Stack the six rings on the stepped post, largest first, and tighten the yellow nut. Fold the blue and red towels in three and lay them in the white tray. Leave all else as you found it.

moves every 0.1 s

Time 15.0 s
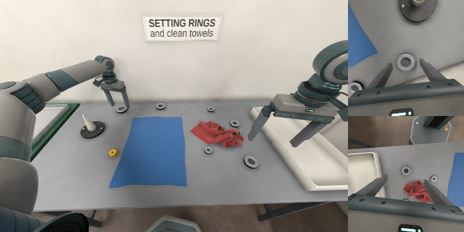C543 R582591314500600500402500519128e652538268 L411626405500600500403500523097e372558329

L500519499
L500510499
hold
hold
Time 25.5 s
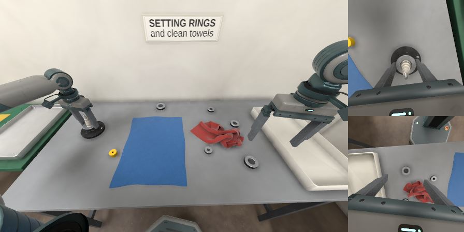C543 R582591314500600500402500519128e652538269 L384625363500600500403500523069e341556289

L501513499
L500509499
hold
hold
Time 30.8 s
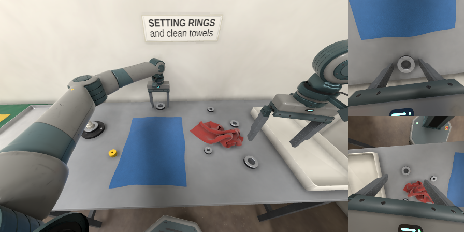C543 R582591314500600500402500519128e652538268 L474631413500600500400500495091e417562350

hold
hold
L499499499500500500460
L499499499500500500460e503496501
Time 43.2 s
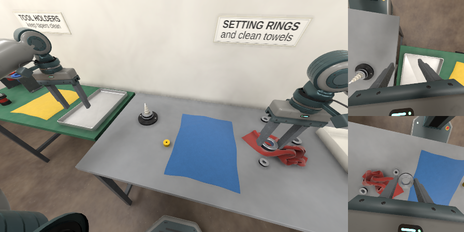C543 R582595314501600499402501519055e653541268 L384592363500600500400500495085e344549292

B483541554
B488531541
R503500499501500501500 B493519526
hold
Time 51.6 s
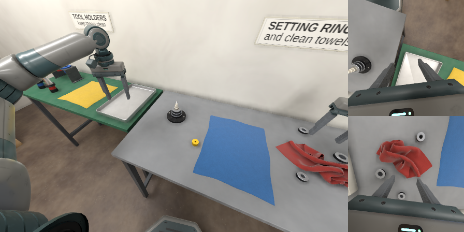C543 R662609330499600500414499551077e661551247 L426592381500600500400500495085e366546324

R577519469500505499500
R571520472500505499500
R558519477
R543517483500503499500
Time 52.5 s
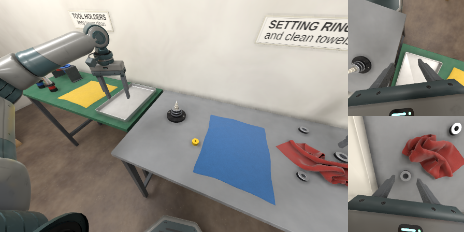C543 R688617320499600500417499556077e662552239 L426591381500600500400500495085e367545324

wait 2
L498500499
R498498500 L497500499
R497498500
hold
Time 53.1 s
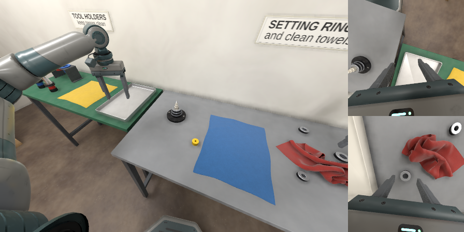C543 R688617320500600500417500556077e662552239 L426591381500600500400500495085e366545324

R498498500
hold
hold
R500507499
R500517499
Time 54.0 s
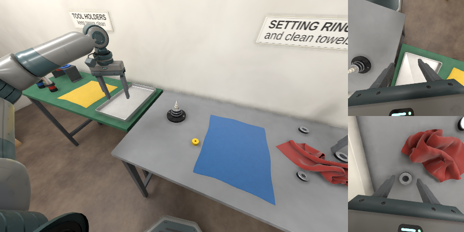C543 R688628320499600500417500556077e662555239 L426591381500600500400500495085e366545324

R500518499
hold
hold
hold
hold
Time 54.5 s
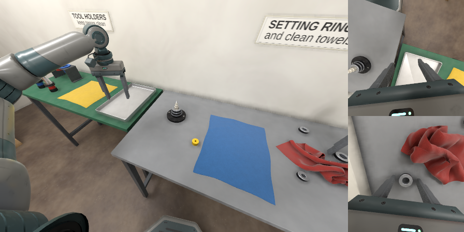C543 R689631320500600500417500556077e662556240 L426591381500600500400500495085e366545324

R499499499500500500460
R500499499500500500460
R500499499500500500460
R499498499500500500460
R499498499500500500490
R499498499500500500490
R499498499501500500490
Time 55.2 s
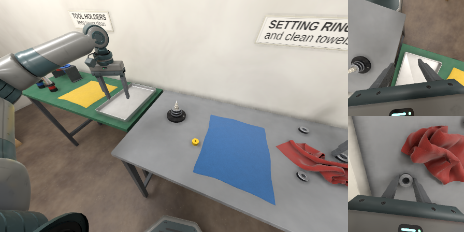C543 R689631320499600500417500556048e662556240 L426591381500600500400500495085e366545324

hold
hold
hold
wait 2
R495487501
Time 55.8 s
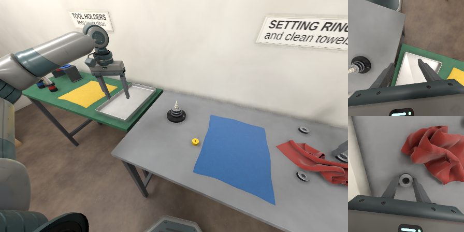C543 R689631320499600500417499556048e662556239 L426591381500600500400500495085e366545324

R488475504
R475460509
R460451514
R445449520e497483514
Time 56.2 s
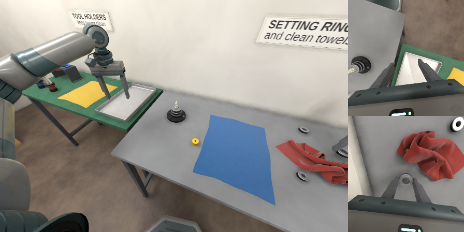C543 R682622323500600501417499556048e662554239 L426591381500600500400500495085e366545324

R433453524499500500500
R425461527
R420467529
R417473529
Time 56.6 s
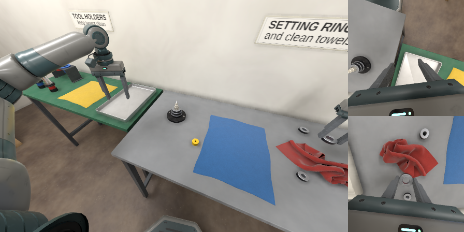C543 R661609331500600500417500556048e661549246 L426591381500600500400500495085e366545324

R416477530
R415480530
R415483531e481488551
R414485530e478486552 L499499499
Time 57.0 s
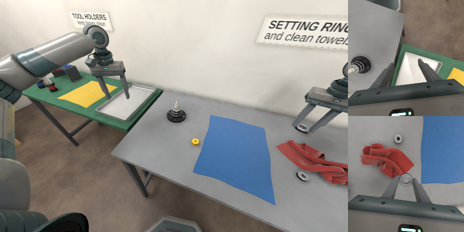C543 R634603341500600500417500556048e656546260 L426591381500600500400500495085e366545324

R415487531
R414489530
R415490530
R415491531
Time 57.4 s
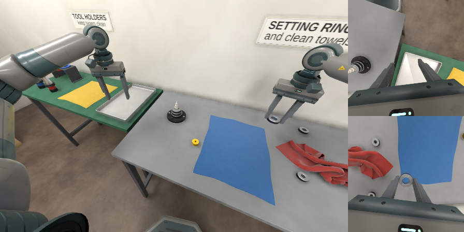C543 R607600351500600499417500556048e648543277 L426592381500600500400500495085e366546324

R414492531
R414493531e451489558
R414494530
R415494530501500500500
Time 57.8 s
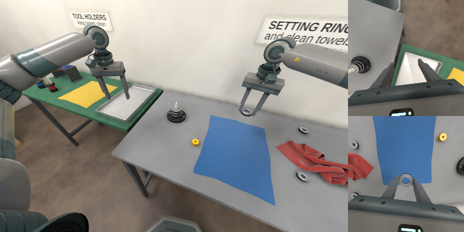C543 R580598361500600499417500556048e633540296 L426592381500600500400500495085e366546324

R415495530
R415496531
R415497531
R415498531
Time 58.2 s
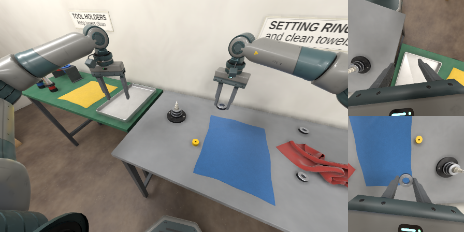C543 R553597372500600499417501556048e613538312 L426592381500600500400500495085e367546323

R415498530
R415499530
R416500530
R420502529
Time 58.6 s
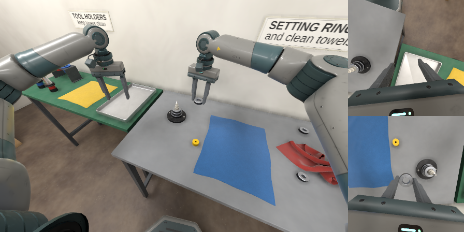C543 R526597382500600499417501556048e587537324 L426592381500600500400500495085e367546323

R426503527
R439503522
R454503517
R473501510
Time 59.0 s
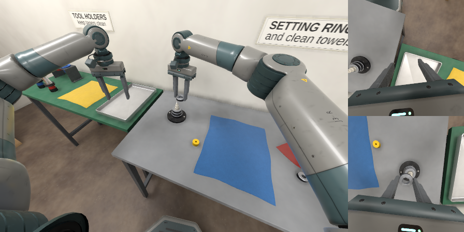C543 R506598389500600499417501556048e563538328 L426592381500600500400500495085e367546323

R488500504
hold
hold
hold
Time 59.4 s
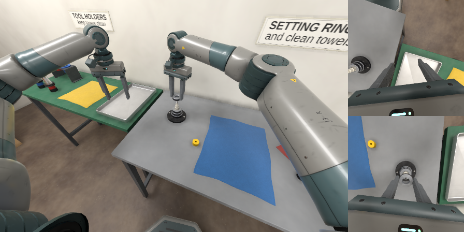C543 R501598391500600500417500556048e558539328 L426592381500600500400500495085e367545323

hold
hold
hold
R502499498
R503499498
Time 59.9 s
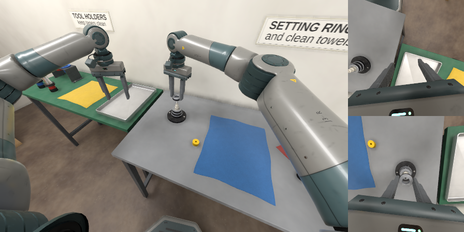C543 R501598391500600500417500556048e559539328 L426592381500600500400500495085e367546323

hold
R502498498
hold
hold
R501510498
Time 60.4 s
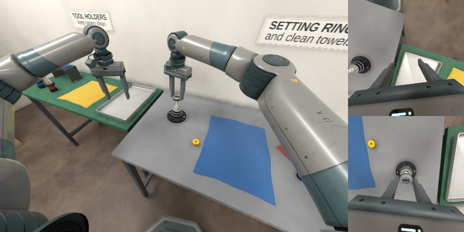C543 R501598391500600500417500556048e559539328 L426592381500600500400500495085e367546323

R501523499
R501534499
R501537500
R501532499
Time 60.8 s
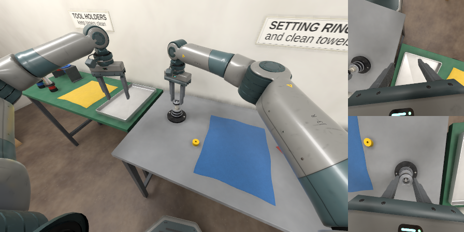C543 R501607391500600500417500556048e560544329 L426592381500600500400500495085e367546323

R501525498
R501519498
R501515498
R501510499
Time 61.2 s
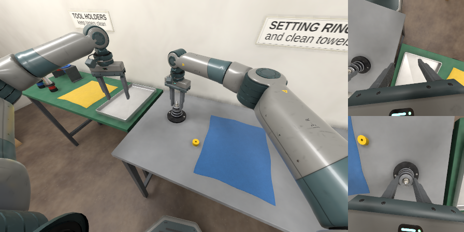C543 R501615391500600500417500556048e560548329 L426592381500600500400500495085e367546323

R501505499
hold
hold
R501500499500500500522
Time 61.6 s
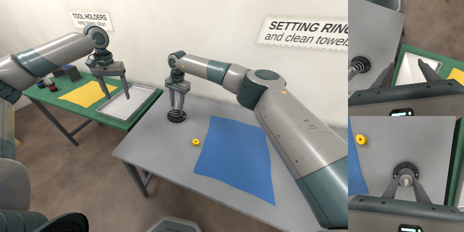C543 R501616392500600500417500556048e560549330 L426592381500600500400500495085e367546324

R501499499
hold
R501495498
R501485498
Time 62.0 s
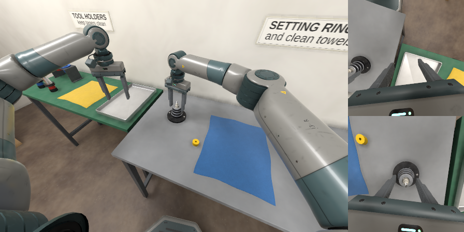C543 R501616391500600500417500556070e560549329 L426592381500600500400500495085e367546323

R502472498
R507454497
R516443495
R539449492
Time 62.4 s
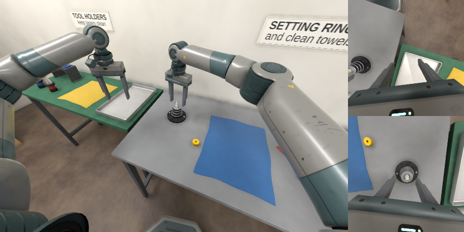C543 R502607391500600500417500556070e562542329 L426592381500600500400500495085e367546323

R561464487
R580482485500501500500e572489487
R588493483
R590500482499501500500
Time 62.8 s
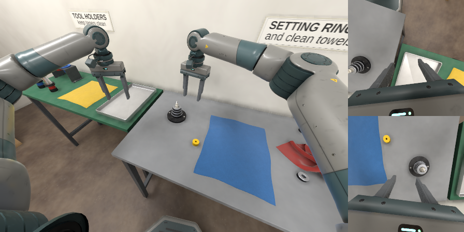C543 R524596388500600501418499557070e583537325 L426592381500600500400500495085e367546324

R589504482
R589506482499501500500
R590508482
R590510482
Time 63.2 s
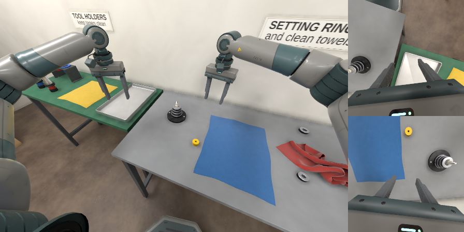C543 R553597382500600501418499557070e607538316 L426592381500600500400500495085e367546323

R590511482499501500500
R589512482
R589512482e549508462
R589512482
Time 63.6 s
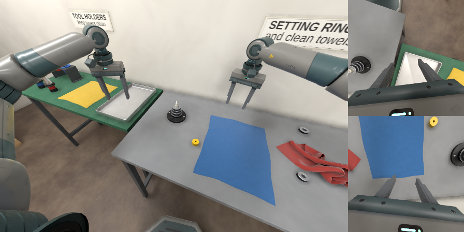C543 R581601377499600500419499558070e625542304 L426592381500600500400500495085e366546323

R589513482500501499500
R589514483
R588515483
R588515483500501500500
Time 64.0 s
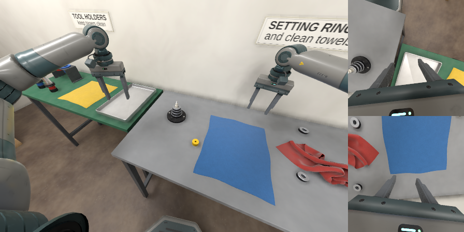C543 R609606372500600500419500559070e638545292 L426592381500600500400500495085e366546324

R588516483
R588516483
R588517483500501499500
R588518483
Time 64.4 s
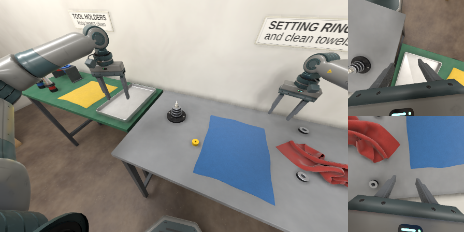C543 R637612367499600500419499559070e645549282 L426592381500600500400500495085e366546324

R587519483500501499500e508508487
R582520483e504507494
R577520484500501499500
R562519487
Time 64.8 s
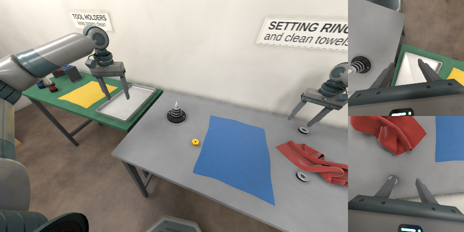C543 R664618362499600500420499560070e648551279 L426592381500600500400500495085e366546324

R547515491
R528510495
hold
hold
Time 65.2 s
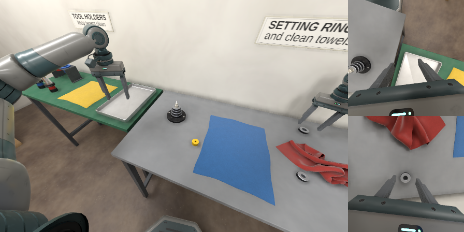C543 R676622360499600500420499560070e647553280 L426592381500600500400500495085e366546324

hold
hold
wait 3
R498498500
hold
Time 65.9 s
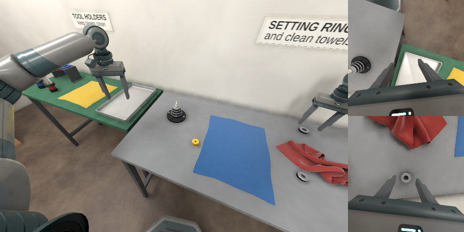C543 R676623360500600500420500560070e647553280 L426592381500600500400500495085e366546324

hold
R498499499
hold
R499499499
R500500499
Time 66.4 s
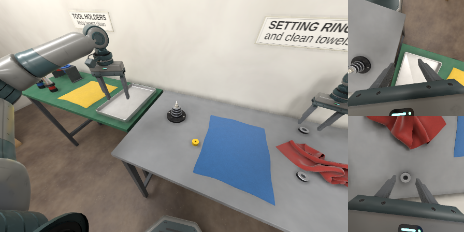C543 R676622360500600500420500560070e647553280 L426592381500600500400500495085e366546324

R500507499
R500517499
R500524500
R501526500
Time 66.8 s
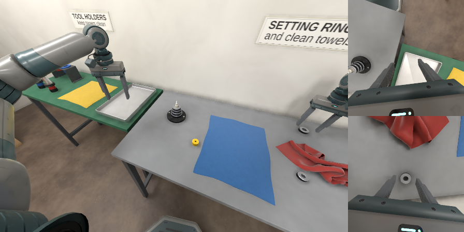C543 R676627360500600500420500560070e647555280 L426592381500600500400500495085e366546324

R500520499
hold
hold
hold
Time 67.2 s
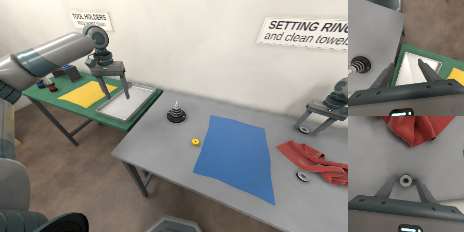C543 R676632360500600500420500560070e646558281 L426592381500600500400500495085e366546324

hold
R500499499500500500460
R500499499500500500460
R499499499500500500460
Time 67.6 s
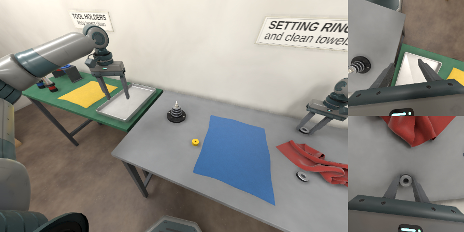C543 R677632360500600500420500560043e646558281 L426592381500600500400500495085e366546324

R499499499500500500490
R499499499501500500490
R499499499500500500490
hold
R499499499500500500500
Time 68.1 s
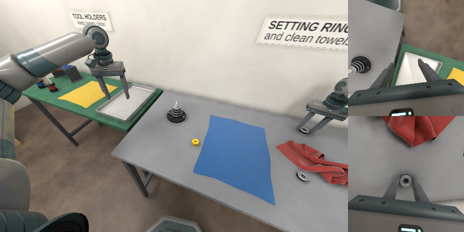C543 R677632361500600500420500560043e646558281 L426592381500600500400500495085e366546324

hold
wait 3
R492489500
R482479502
R463470506
